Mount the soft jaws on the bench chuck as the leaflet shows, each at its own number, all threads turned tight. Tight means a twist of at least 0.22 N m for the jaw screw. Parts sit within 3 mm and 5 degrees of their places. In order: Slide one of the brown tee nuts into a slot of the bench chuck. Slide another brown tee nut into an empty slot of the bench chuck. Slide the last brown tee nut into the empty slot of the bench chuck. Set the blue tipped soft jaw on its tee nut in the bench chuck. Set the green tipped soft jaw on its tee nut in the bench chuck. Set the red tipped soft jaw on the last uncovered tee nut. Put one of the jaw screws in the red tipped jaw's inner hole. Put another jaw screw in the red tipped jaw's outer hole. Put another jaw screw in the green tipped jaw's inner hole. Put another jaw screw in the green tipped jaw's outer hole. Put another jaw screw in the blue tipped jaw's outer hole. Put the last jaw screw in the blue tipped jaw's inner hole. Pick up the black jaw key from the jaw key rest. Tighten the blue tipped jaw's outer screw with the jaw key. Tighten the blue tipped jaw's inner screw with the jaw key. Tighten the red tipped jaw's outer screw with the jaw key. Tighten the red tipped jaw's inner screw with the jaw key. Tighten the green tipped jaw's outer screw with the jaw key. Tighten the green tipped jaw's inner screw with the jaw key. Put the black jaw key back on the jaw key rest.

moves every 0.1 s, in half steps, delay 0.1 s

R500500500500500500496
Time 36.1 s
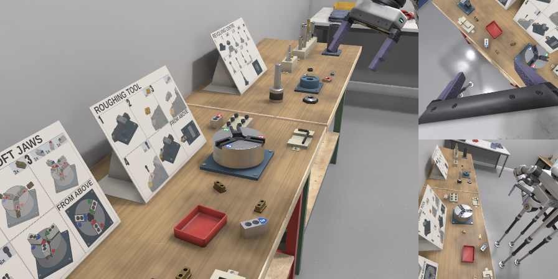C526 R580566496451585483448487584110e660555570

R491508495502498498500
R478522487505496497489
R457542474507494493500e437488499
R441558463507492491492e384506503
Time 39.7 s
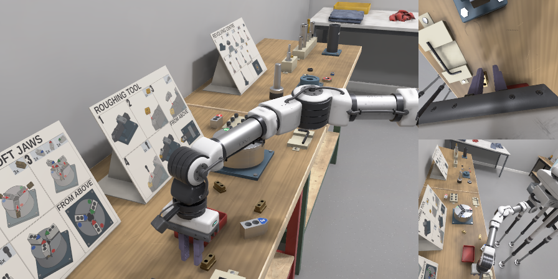C526 R491661441500600500413500549021e560594496

R544508533500508500500
R524506518
hold
hold
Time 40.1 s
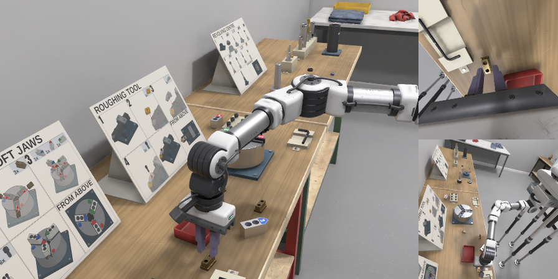C526 R498661447499600500415499553021e562593510

hold
hold
R509510509500500500497
R518520517500498500495
R514526514
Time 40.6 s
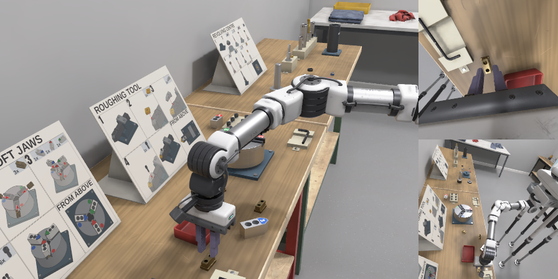C526 R499662447500600500415499553021e562593511

R505524505
R500522500
R500516500
R500508500
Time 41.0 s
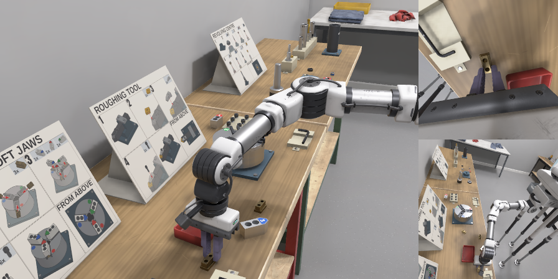C526 R501667449500600500415499552016e563595513

hold
R500508500500500498484
hold
hold
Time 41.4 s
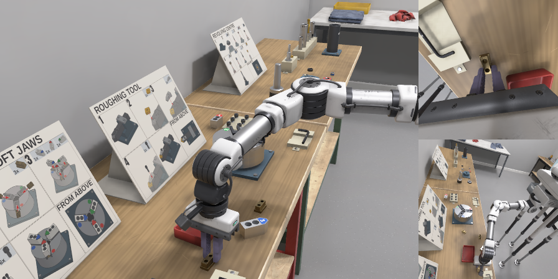C526 R501667449500600500415500552016e563595513

R500508500500500500500
R500506500
R500494500
R500480500
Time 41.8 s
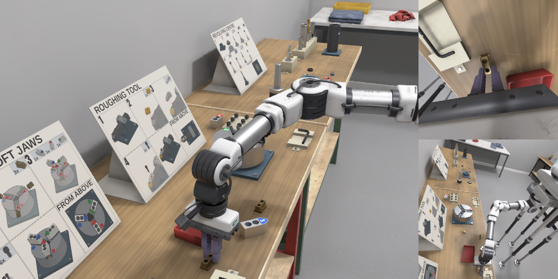C526 R501667449500600500415500552014e563595513

R500468500
R502468500
R500480500
hold
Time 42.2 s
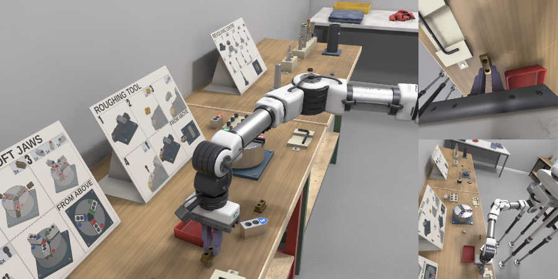C526 R501662449500600500415500552014e563593514

hold
hold
R503478525500496500500
R506460553500492500500
R510458584498490500500
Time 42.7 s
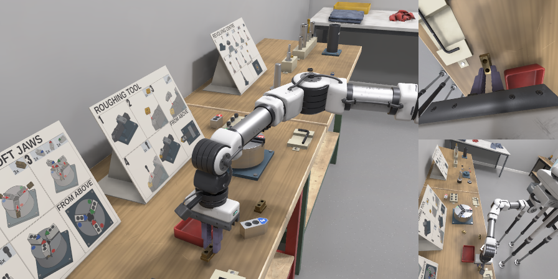C526 R501660451500600500414500551014e563591515

R513470605498486500500
R513476617500486500500
R515478617500486500500
R515476617500486500500e546496575
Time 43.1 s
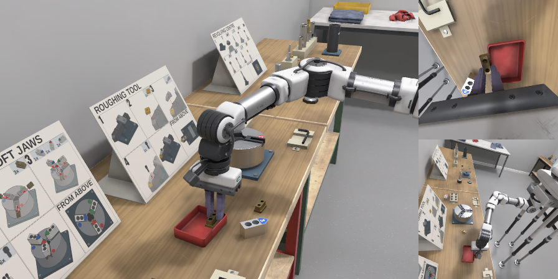C526 R503653472500600499410500543014e571587532

R515476617500486498500e549498570
R513478617500486498500e551494564
R513478617500486500500e550490558
R513476617500486500500e555486554
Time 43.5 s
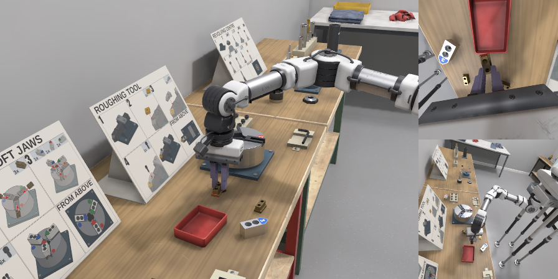C526 R507648497500600499406500533014e581586548

R513476617500486500500e552490548
R513478617500486500500
R515478617500486500500
R515478617500486500500
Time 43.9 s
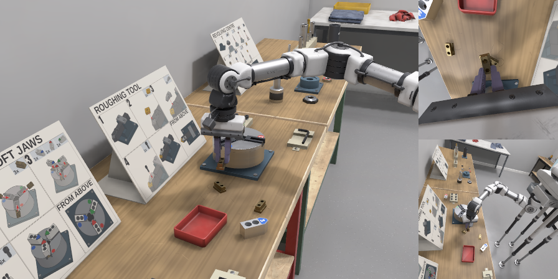C526 R510643522500600499403500523014e593584559

R513480617500486500500
R513486617500486500500
R513492617500486500500
R515496619500486500500
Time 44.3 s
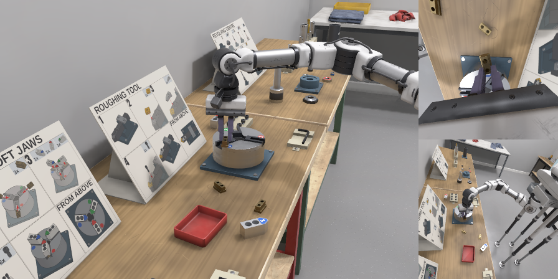C526 R513639548500600498401500512014e602583565

R515500619500486500500
R515500619500484500500
R515502619500484500500
R513504617500486500500
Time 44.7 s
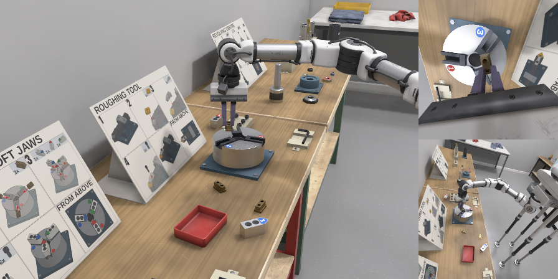C526 R516638573500600497400501501014e606584568

R514510613502486500500
R513530595502488502500
R510548568502490502500
R507544521500494500500
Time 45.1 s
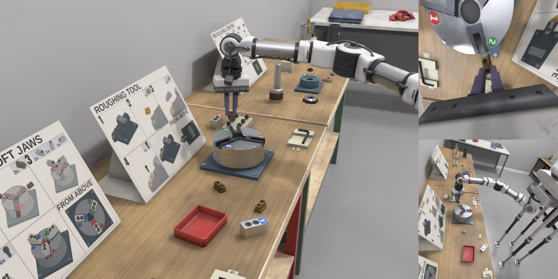C526 R519641597500600497400500491014e604587567

R504526484
R503510478
hold
hold
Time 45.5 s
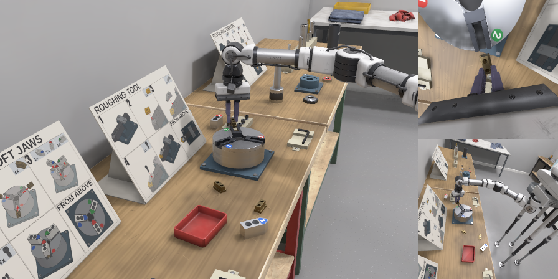C526 R521648598500600497401500489014e605590568

hold
hold
hold
R499500496
R497502492
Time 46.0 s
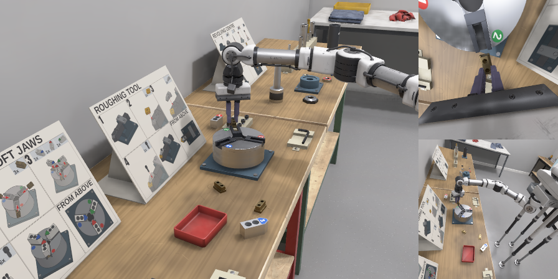C526 R521648598500600497401500489014e605590568

R497502490
R499500492
R501500494
R501500494
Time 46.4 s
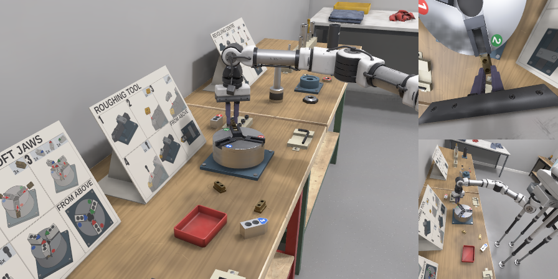C526 R520648596500600497401500489014e605590568

R501502496
R501504496
R501502492
R501500492
